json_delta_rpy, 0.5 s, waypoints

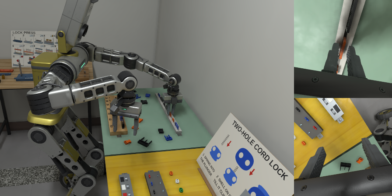R 381 -410 222, 0 -1 -100, -98 17 0, 70. L 604 85 37, 0 0 -100, 97 25 0, 17. Base. Camera 454 -1239 790, 0 89 -45, 100 3 7

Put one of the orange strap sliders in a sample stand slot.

{"right": {"position": {"x": 0.0, "y": 0.4, "z": 0.3}}, "left": {"position": {"x": -0.3, "y": 0.1, "z": -4.3}, "rotation": {"roll": 0.0, "pitch": 0.0, "yaw": 0.1}, "grip": 0.00}, "base": {"forward": -0.5, "left": 0.0, "turn_left": 0.0}}
